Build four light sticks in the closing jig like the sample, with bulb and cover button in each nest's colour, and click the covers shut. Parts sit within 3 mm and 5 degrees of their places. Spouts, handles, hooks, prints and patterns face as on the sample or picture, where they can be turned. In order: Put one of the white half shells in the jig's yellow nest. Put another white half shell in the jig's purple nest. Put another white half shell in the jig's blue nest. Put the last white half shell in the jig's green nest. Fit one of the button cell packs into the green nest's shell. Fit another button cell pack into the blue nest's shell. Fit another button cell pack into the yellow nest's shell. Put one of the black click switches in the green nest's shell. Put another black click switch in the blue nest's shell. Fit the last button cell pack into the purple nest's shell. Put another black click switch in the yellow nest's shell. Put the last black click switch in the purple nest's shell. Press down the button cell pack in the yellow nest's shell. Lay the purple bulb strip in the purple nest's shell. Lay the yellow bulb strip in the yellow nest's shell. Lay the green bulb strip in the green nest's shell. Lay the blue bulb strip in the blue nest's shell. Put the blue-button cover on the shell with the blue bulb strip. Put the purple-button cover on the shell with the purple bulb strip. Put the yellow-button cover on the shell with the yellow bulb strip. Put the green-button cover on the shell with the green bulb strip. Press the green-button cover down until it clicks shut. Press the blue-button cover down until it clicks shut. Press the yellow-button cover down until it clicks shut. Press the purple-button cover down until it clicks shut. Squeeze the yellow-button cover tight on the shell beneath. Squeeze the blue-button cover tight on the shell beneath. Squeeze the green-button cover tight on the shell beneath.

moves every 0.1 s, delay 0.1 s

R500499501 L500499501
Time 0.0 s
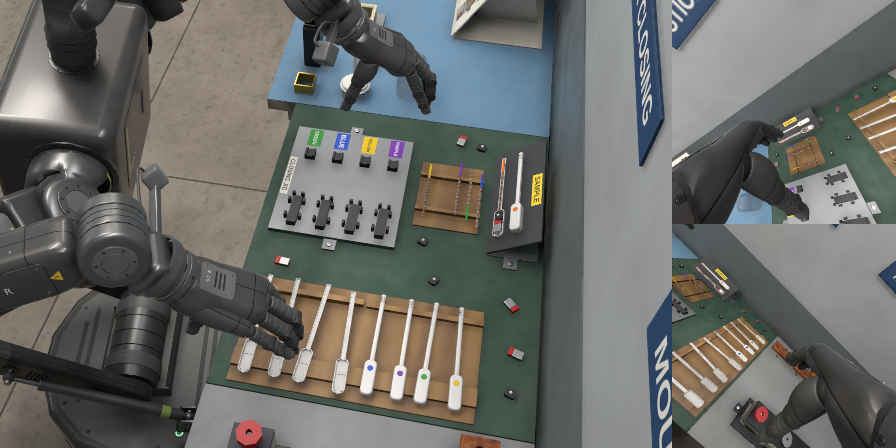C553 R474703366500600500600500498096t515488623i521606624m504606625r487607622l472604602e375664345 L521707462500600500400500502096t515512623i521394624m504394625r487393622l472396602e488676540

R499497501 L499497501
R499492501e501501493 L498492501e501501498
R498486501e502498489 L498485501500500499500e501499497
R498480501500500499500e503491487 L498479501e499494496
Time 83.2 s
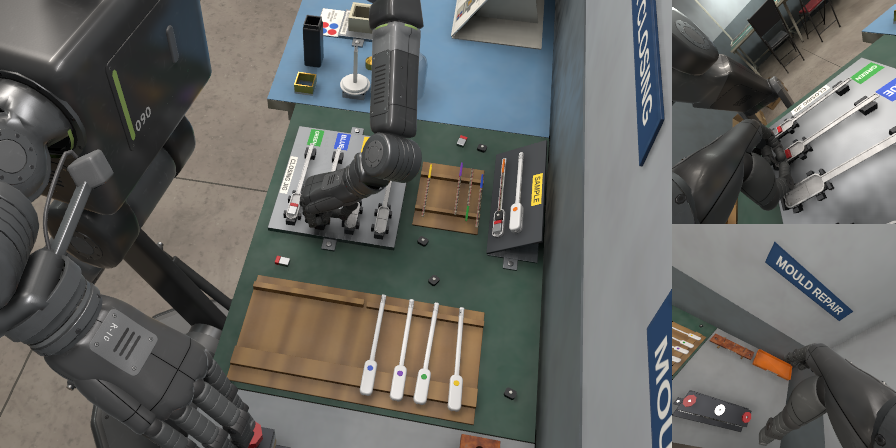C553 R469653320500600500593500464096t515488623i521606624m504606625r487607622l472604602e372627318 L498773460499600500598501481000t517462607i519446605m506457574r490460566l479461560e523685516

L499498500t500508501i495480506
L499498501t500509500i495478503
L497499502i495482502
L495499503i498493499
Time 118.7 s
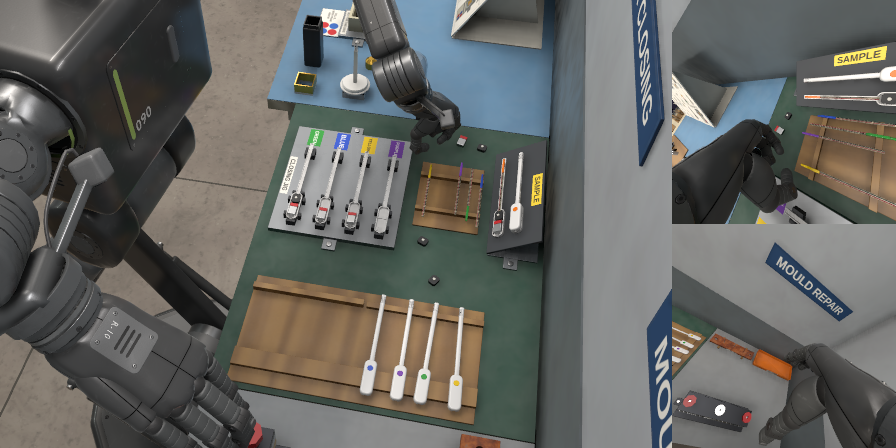C553 R469653320500600500593500464096t515488623i521606624m504606625r487607622l472604602e372627318 L548766495490599492423487438012t517472607i517434608m506456574r490460566l478461559e503680547

L543512517505480496500
L535513514505481496500
L525511509505484496500
L517508506504488497500
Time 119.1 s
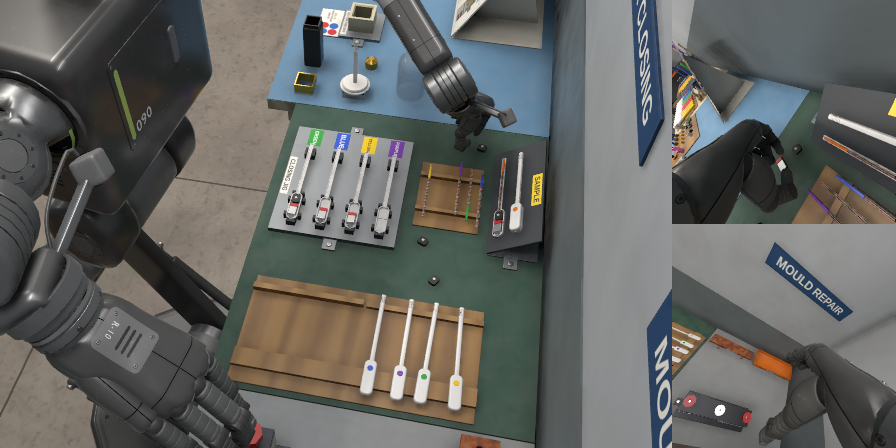C553 R469653320500600500593500464096t515488623i521606624m504606625r487607622l472604602e372627318 L566771502497600496443495418012t517472607i517434608m506456574r490460566l478461559e508686539

L510505503503492498500
L505502503502496499500
L502501501
hold
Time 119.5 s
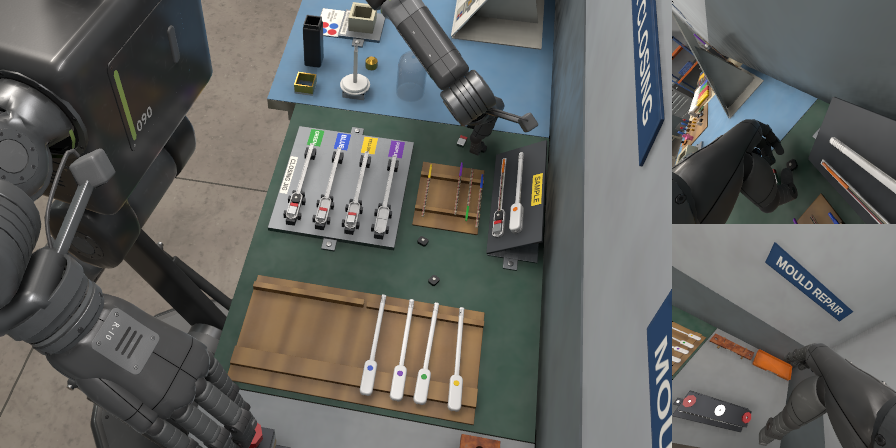C553 R469653320500600500593500464096t515488623i521606624m504606625r487607622l472604602e372627318 L571773504500600500454500411012t517472607i517434608m506456574r490460566l478461559e511690533

L500500500500500500500
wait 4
L499499500
hold
hold
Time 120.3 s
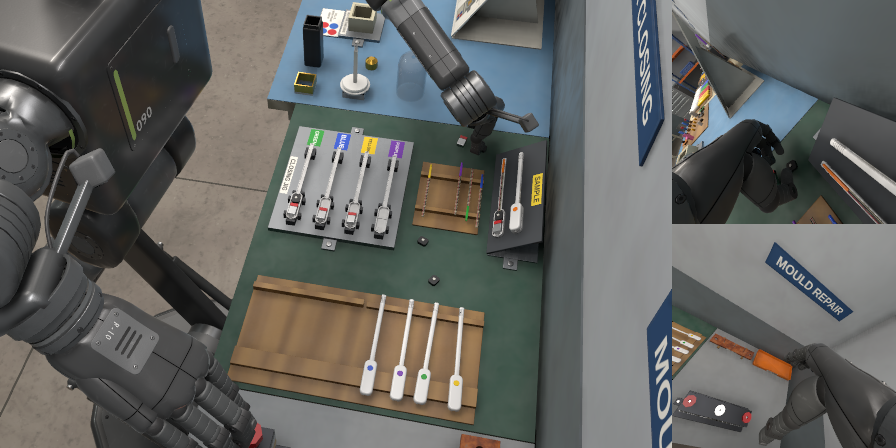C553 R469653320500600500593500464096t515488623i521606624m504606625r487607622l472604602e372627318 L571773504500600500454500411012t517472607i517434608m506456574r490460566l478461559e511690533

hold
L501503500
L501506501500499500500
L500509500
L500510500
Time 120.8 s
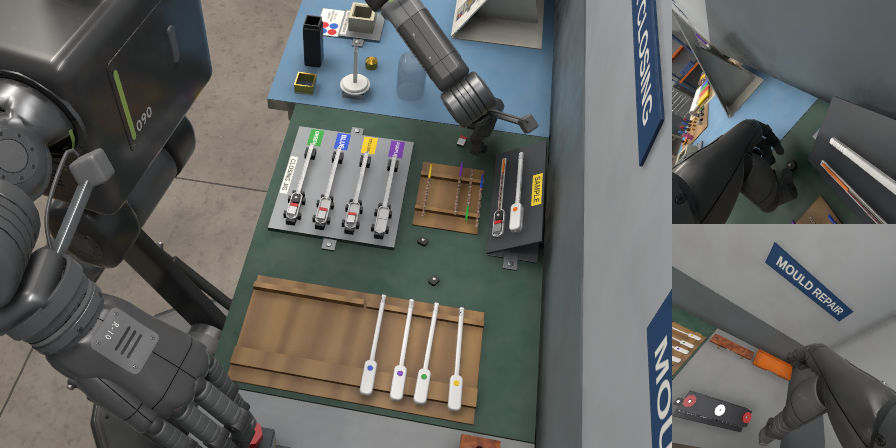C553 R469653320500600500593500464096t515488623i521606624m504606625r487607622l472604602e372627318 L571774504500600500455500411012t517472607i517434608m506456574r490460566l478461559e511691533

L500509500e502501496
L500506500
L501502500
hold
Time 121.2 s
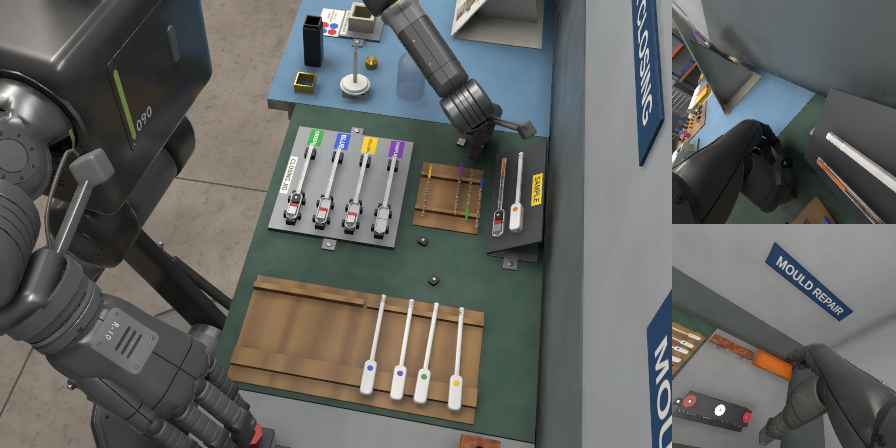C553 R469653320500600500593500464096t515488623i521606624m504606625r487607622l472604602e372627318 L571778504500600500455500411012t517472607i517434608m506456574r490460566l478461559e511691531

hold
Lt500497500i500503500
Lt500495500i500506500
L500500500
Li501506499
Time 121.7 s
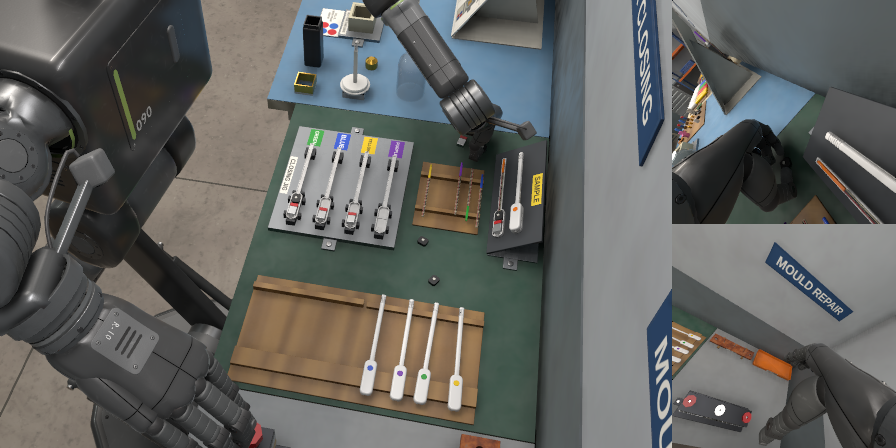C553 R469653320500600500593500464096t515488623i521606624m504606625r487607622l472604602e372627318 L571778504500600500455500411008t517469607i518436609m506456574r490460566l478461559e511692531

Li501506499
Lt501499500i501506500
Lt500502499i500501499
Lt500498498i500502498m500500499r500499499l501500499
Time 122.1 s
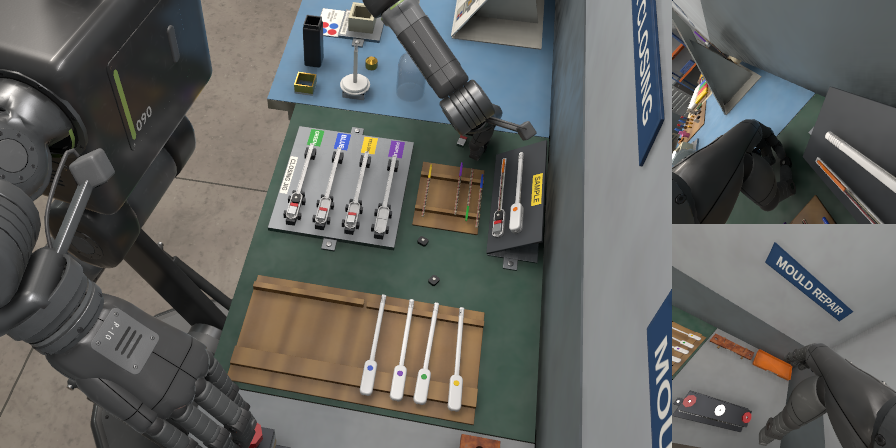C553 R469653320500600500593500464096t515488623i521606624m504606625r487607622l472604602e372627318 L571778504500600500455500411003t517468607i518442609m506457574r490460566l478461559e511692531

Lt500497498m500500497r500500497l501500497
Lt501496499i501503499
Lm500500497r500500497
Li501504498m500500497r500500497l500500498
